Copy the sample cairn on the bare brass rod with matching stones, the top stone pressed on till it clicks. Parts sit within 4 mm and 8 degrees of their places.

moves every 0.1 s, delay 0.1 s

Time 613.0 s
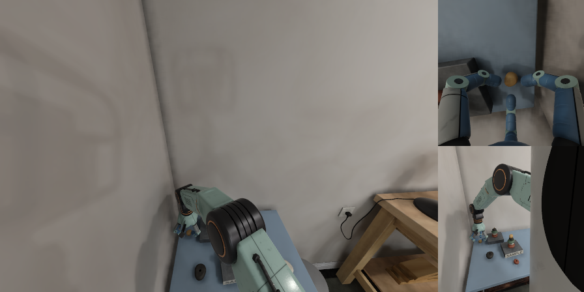C527 R464680367496600504418494557036t500474632i523513632m478513632e510576300

R500512500
R500506500
hold
hold
Rt500505500i496498500m504498500
hold
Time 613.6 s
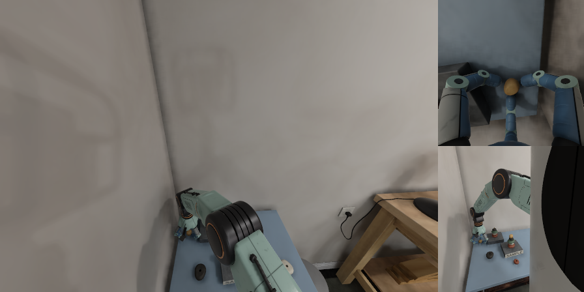C527 R464684367496600504418494557036t500474632i523513632m478513632e509579301

Ri496498500
Rt500503500i496498500m504498500
Rt500503500i496498500m504498500
Ri496497500m504498500
Rt500503500i501500500m500500501
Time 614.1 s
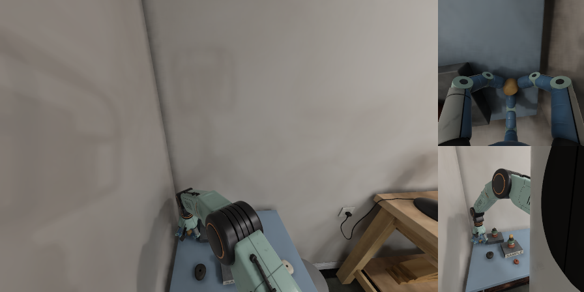C527 R464684367496600504418494557023t500481632i517510633m484510633e509579301

Rt500499499i499499499m501499499
Rt500501498i496498497m504498497
Rt500503498i493496496m507496496
Rt500503498i495497497m505497497
Rt500503499m504498498
hold
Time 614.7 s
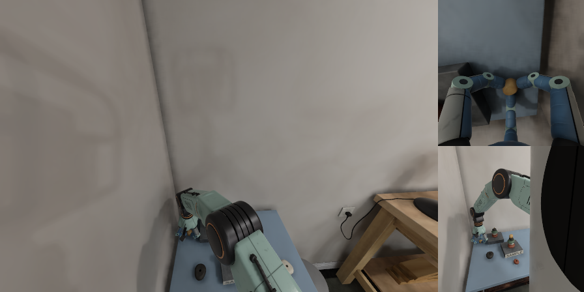C527 R464684367496600504418494557021t500481632i516509632m485509632e509579301

R500498500
R500495500i495498498
R500491500
R502485500m505498497
R508474501500498500500
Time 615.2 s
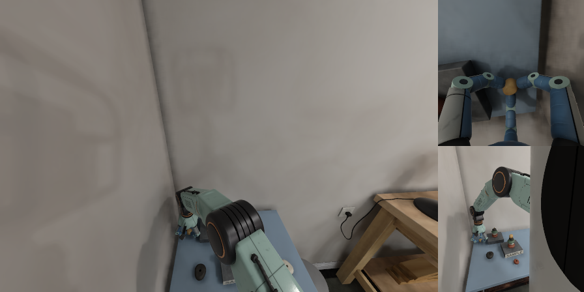C527 R464681367496600504418494557021t500481632i516509632m484509632e509578300

R515463503500496500500t500503498i495497497
R521457504500495499500m505497497
R526454505500494499500i494497497
R532457505499492500500t500504498i494497496m506497496
R536464507499490500500
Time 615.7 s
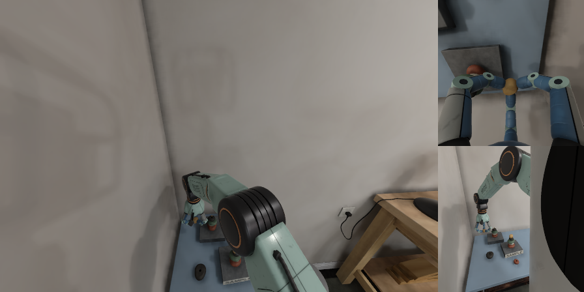C527 R474660369495600504413494549021t500481632i516509632m484508632e516564297

R541478508500489500500
R541493508500490499500m506497497
R528504505499493499500
R512510502
R503508501500499500500
